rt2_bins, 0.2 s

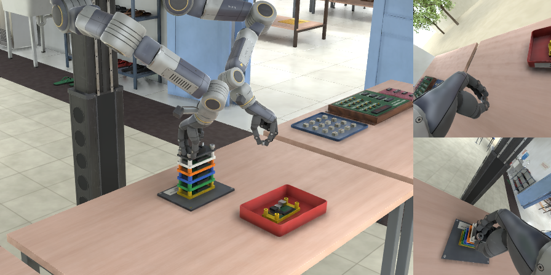R 408 -53 963, 1 0 -100, -97 25 0, 22, tips 15 28 124, 24 66 126, 7 66 125, -10 40 66, -22 39 60. L 437 267 918, 0 0 -100, -73 -68 0, 9, tips 15 -33 124, 24 -56 126, 6 -57 124, -10 -43 56, -22 -42 51. Base. Camera 1613 -1261 1686, -64 68 -37, 72 69 1

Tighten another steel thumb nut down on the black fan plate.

0 128 128 128 128 128 214 196 128 128 128 128 128 128 128 128 128 128 128 128 128 128 128 128 129 128 128 128 128 255 128 128 128 128 128 128 128 128 128 128 128 128 128 128 128 128 128 128
